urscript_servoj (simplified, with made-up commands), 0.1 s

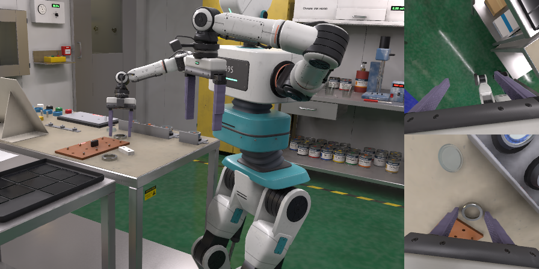R joints 94 102 -112 78 -68 71 89, 300 -611 19, 15 27 -95, -88 48 0, 74. L joints 125 51 -100 113 -63 97 -119, 382 219 271, 0 0 -100, 0 -100 0, 128. Torso joints 361. Base. Camera 952 1119 512, -52 -82 -25, -85 52 5
right: servoj([1.6461, 1.7734, -1.9546, 1.3684, -1.1921, 1.2476, 1.5571])
right: rq_move(108)
left: servoj([2.1804, 0.8919, -1.7526, 1.9676, -1.1072, 1.6995, -2.0702])
left: rq_move(0)
set_torso([0.361])
set_base([0.000, 0.000, 0.0000])

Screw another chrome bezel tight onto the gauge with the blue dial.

right: servoj([1.6163, 1.7570, -1.9051, 1.4513, -1.3445, 1.2622, 1.6148])
set_base([0.000, 0.000, 0.0005])
